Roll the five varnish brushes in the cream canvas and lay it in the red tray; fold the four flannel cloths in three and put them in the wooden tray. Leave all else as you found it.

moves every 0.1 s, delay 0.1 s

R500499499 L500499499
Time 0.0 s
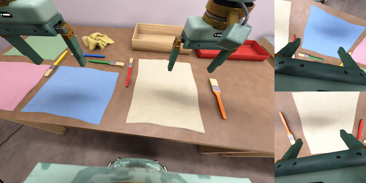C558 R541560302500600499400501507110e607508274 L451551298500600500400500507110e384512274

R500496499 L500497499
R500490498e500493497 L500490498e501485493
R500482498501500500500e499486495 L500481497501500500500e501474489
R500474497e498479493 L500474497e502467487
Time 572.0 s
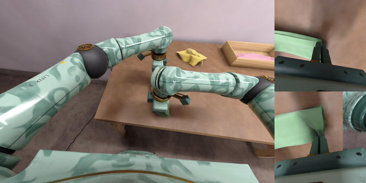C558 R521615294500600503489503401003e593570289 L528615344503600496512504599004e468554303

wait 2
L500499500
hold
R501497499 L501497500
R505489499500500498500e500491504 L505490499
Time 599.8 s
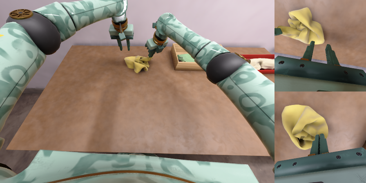C558 R520602378479594528589506545002e568556300 L485593377505598517400504508033e439537309

R502459484499509500500
R502460483499510500500e515480501
R502461482499510499500e514477501
R502461481499510499500
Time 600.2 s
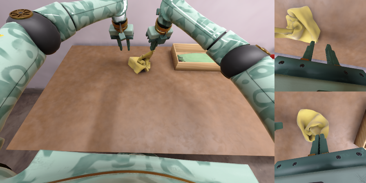C558 R521586372483594530594506533002e575548300 L485593377505598517400504508033e439538309

R503461480499510499500
R503461480499510500500
R503462480499510499500
R503462480499510499500
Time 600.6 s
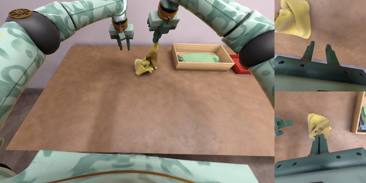C558 R522572364488594531597506522002e579541299 L485592377505598517400504508033e439537309

R503461480500509499500
R503461479500509499500
R504461480500509499500
R504461480500509499500
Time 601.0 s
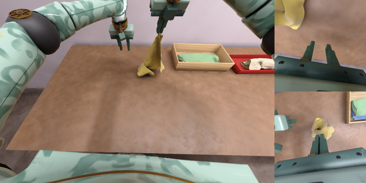C558 R523555355494594532600504507002e582526297 L485592377505598517400504508033e439537309

R504461480501508499500
R504460481501507498500
R504460482
R503460483500502498500
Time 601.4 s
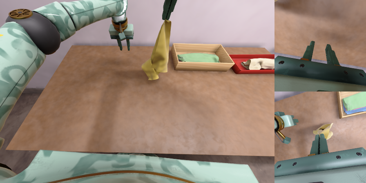C558 R525541348499594534600503497002e583516294 L485592377505598517400504508033e439537309

R504461484500501498500
R503462486
R503468489
R502475492
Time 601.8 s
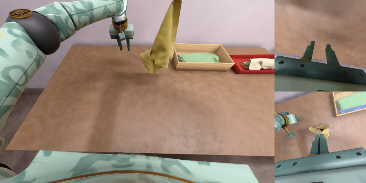C558 R526524341501594534600500495002e582502288 L485592377505598517400504508033e439537309

R501486496
R500494498
hold
hold
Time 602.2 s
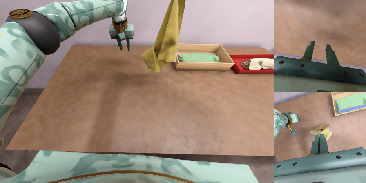C558 R527519340501594534600500495002e581500287 L485592377505598517400504508033e439537309

hold
hold
hold
hold
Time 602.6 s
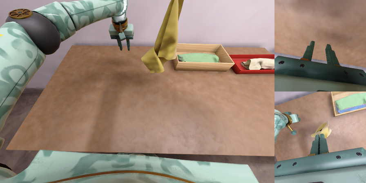C558 R527519340501594534600500495002e581500287 L485592377505598517400504508033e439537309

hold
hold
hold
hold
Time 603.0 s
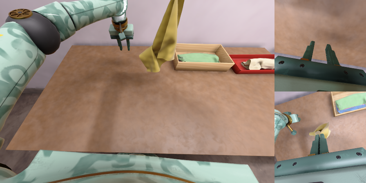C558 R527519340501594534600500495002e581500287 L485592377505598517400504508033e439537309

hold
hold
hold
hold
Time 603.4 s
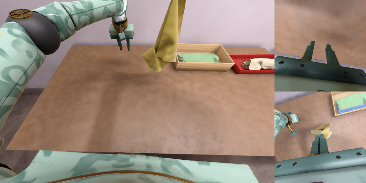C558 R527519340501594534600500495002e581500287 L485592377505598517400504508033e439537309

hold
hold
hold
hold
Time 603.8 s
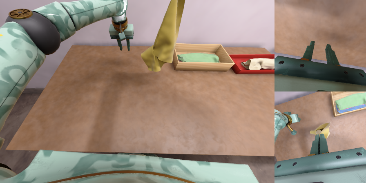C558 R527519340501594534600500495002e581500287 L485592377505598517400504508033e439537309

hold
hold
hold
hold
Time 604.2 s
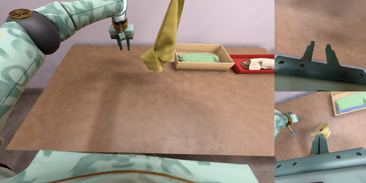C558 R527519340501594534600500495002e581500287 L485592377505598517400504508033e439537309

hold
hold
hold
hold
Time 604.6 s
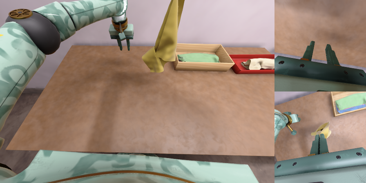C558 R527519340501594534600500495002e581500287 L485592377505598517400504508033e439537309

hold
hold
hold
hold
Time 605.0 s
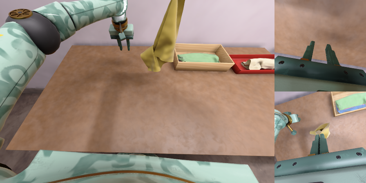C558 R527519340501594534600500495002e581500287 L485592377505598517400504508033e439537309

hold
hold
hold
hold
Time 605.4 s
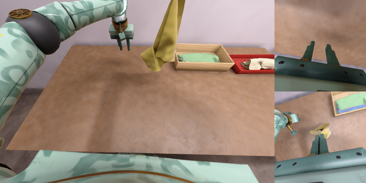C558 R527519340501594534600500495002e581500287 L485592377505598517400504508033e439537309

hold
hold
hold
hold
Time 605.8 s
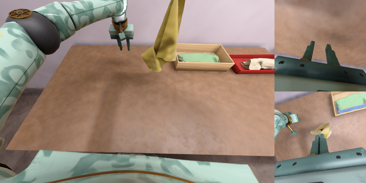C558 R527519340501594534600500495002e581500287 L485592377505598517400504508033e439537309

hold
hold
hold
hold
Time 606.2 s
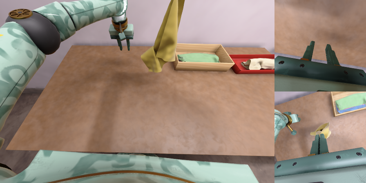C558 R527519340501594534600500495002e581500287 L485592377505598517400504508033e439537309

hold
hold
hold
hold
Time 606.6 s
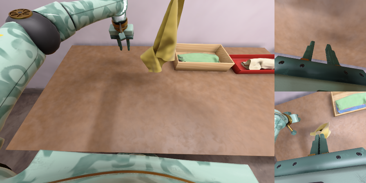C558 R527519340501594534600500495002e581500287 L485592377505598517400504508033e439537309

hold
hold
hold
hold
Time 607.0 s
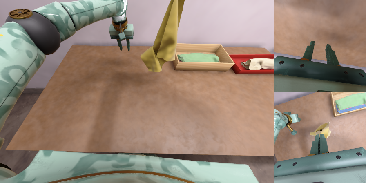C558 R527519340501594534600500495002e581500287 L485592377505598517400504508033e439537309

hold
hold
hold
hold
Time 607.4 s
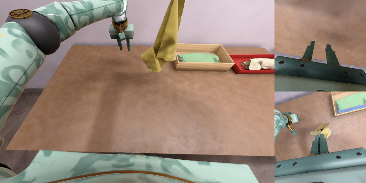C558 R527519340501594534600500495002e581500287 L485592377505598517400504508033e439537309

hold
hold
hold
hold
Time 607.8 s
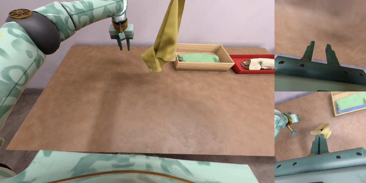C558 R527519340501594534600500495002e581500287 L485592377505598517400504508033e439537309

hold
hold
hold
hold
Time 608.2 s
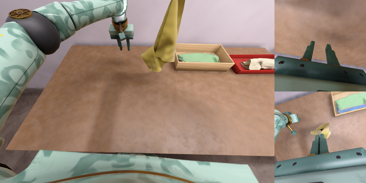C558 R527519340501594534600500495002e581500287 L485592377505598517400504508033e439537309

hold
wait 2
L494493494500505501500
L488487489501511501500
L485483485501515499500
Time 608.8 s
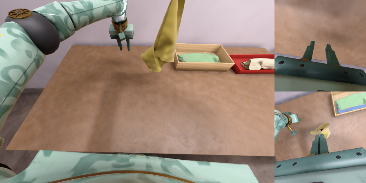C558 R527519340501594534600500495002e581500287 L483591376505598517401503513033e434536309

L487482483500517496500
L491481482500518494500
L493481481501519494500
L495482481502518493500
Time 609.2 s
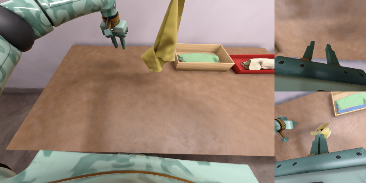C558 R527519340501594534600500495002e581500287 L479584369514598516407508536033e420534306

L497483481502518492503
L499483481502518492500
L500483481502518492500
L501483481503517491500
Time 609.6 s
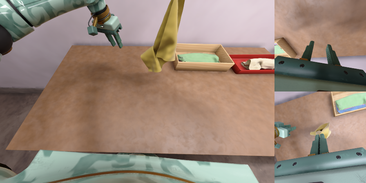C558 R527519340501594534600500495002e581500287 L478577361528595514421515559036e409535302

L502484481504516491500
L503484481505516491500
L504484482505516491500
L505484482506516490500
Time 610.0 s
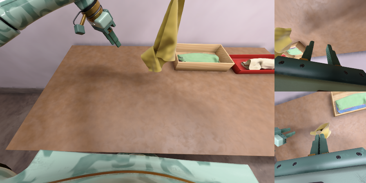C558 R527519340501594534600500495002e581500287 L479570353543590511440519577036e401537299

L505485482506516490503
L506485482507515490500
L507486483508515490500
L509486483508514490500
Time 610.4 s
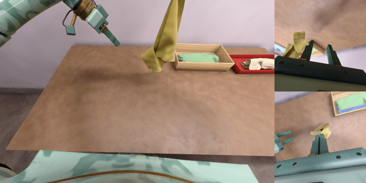C558 R527519340501594534600500495002e581500287 L480565347556583509458518589039e397540296

L509487483508514490500
L511487483509513489500
L512488484510513489500
L515489485510512489500e495511495
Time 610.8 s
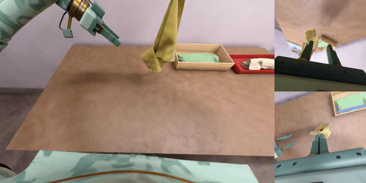C558 R527519340501594534600500495002e581500287 L485559339570571506482510598039e392546293

L517491487509511489500
L520495490506507490500
L521499493503504492500
L514500496
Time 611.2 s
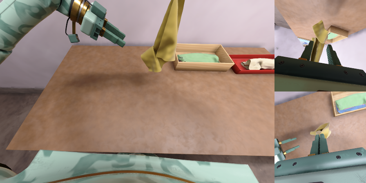C558 R527519340501594534600500495002e581500287 L492556334580559503496500600039e393551293

hold
hold
hold
hold
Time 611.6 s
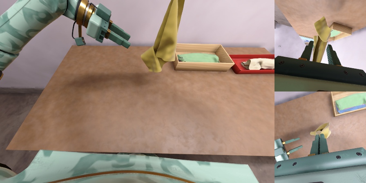C558 R527519340501594534600500495002e581500287 L495556334582557503497500600039e394552293

hold
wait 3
L506502501500500500497
L513503503500502499494
L520504502500505498500
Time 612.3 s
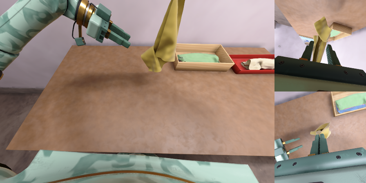C558 R527519340501594534600500495002e581500287 L496557334582557503497500600033e396552294

L523504501500508497495
L526505500500511497500
L528505499500512496496
L528505497499512496500
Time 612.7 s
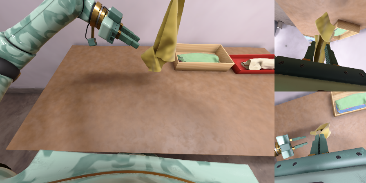C558 R527519340501594534600500495002e581500287 L506559335584554492510500600024e406556300

L525506496500511496500
L521506496500507497500
L517506497500504499500
L514506497
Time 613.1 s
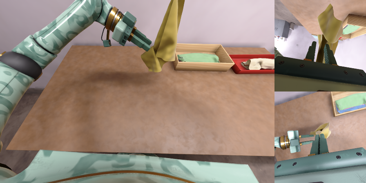C558 R527519340501594534600500495002e581500287 L515561334584550481522500597024e414558302

L514507496
L514508496
L514508496
L514508496
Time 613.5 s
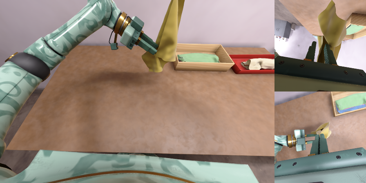C558 R527519340501594534600500495002e581500287 L521564332584550479524500597024e418560304

L513507496
L508504497
hold
hold
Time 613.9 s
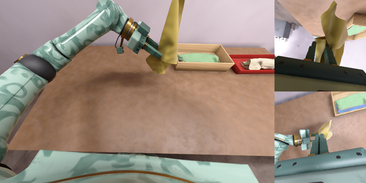C558 R527519340501594534600500495002e581500287 L526567331584550479524500597024e421562304

hold
hold
hold
hold
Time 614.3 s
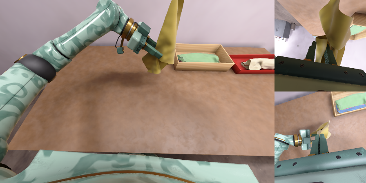C558 R527519340501594534600500495002e581500287 L526567331584550479524500597024e422562304

hold
hold
hold
hold
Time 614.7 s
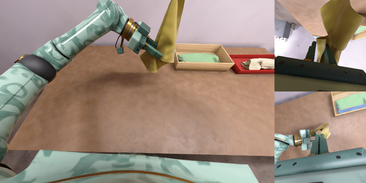C558 R527519340501594534600500495002e581500287 L526567331584550479524500597024e422562304

L500500500500500499494
hold
L500499501500500500490
L501499501
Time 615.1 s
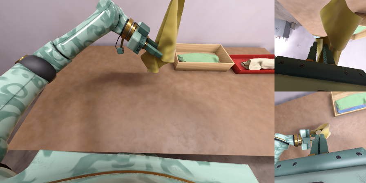C558 R527519340501594534600500495002e581500287 L526567331584550479524500597012e422562304

L501499501500500500496
L501500501
L500500502500500500495
hold
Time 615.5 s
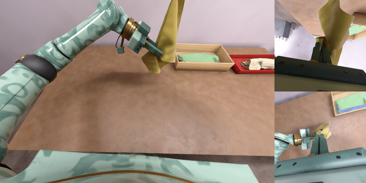C558 R527519340501594534600500495002e581500287 L526567332584550479524500597002e422562304

L500499501
hold
hold
hold
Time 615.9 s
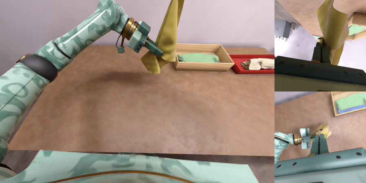C558 R527519340501594534600500495002e581500287 L526567333584550479524500597002e423562304

hold
R501501498 L494500499501500503500
R501502497 L488500499502499506500
R501503497 L484499499502498508500
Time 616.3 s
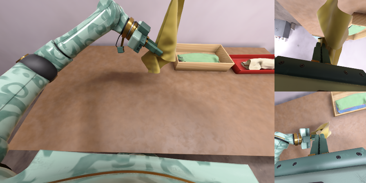C558 R527519339501594534600500495002e582500287 L525567333583552480523500597002e421560304

R500503496499500500500 L484498498502498509500
R501504496 L482498499503498511500
R501504495 L481498499503498512500
R501504495499500500500 L480496499503498512500
